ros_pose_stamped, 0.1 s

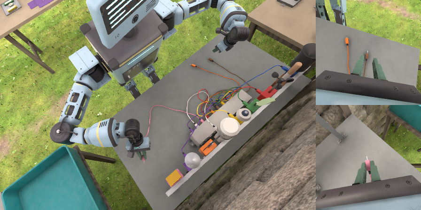R 528 -322 107, 42 -27 -86, -53 -85 0, 13. L 307 437 136, -50 -3 -87, -7 100 0, 26. Base. Camera 732 -209 972, -40 14 -90, 61 78 -16
right_pose: {position: {x: 0.5283, y: -0.3223, z: 0.1069}, orientation: {x: 0.928, y: -0.268, z: 0.249, w: 0.074}}
right_gripper: {position: 0.0127}
left_pose: {position: {x: 0.3069, y: 0.4369, z: 0.1358}, orientation: {x: 0.033, y: -0.965, z: 0.006, w: 0.260}}
left_gripper: {position: 0.0257}
base: {forward: 0.0000, left: 0.0000, turn_left: 0.000}

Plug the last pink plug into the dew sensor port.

right_pose: {position: {x: 0.5556, y: -0.2873, z: 0.1519}, orientation: {x: 0.955, y: -0.140, z: 0.257, w: 0.040}}
right_gripper: {position: 0.0000}
left_pose: {position: {x: 0.3071, y: 0.4370, z: 0.1359}, orientation: {x: 0.033, y: -0.965, z: 0.006, w: 0.260}}
base: {forward: 0.0000, left: -0.0001, turn_left: 0.000}
